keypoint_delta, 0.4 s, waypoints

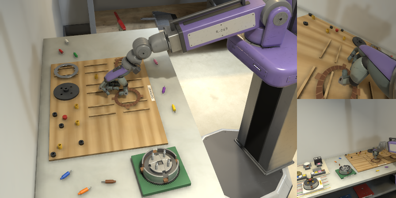R -136 963 1092, 0 98 -21, -100 0 3, 17, tips 16 22 104, 17 73 105, 6 36 87, -9 32 78, -18 32 70. Base. Camera 1847, 0 67 74, 100 0 0

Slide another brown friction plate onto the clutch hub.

R500521501505500497496500498t500500500i500499500m500500500r500500499l500500501 B500500500
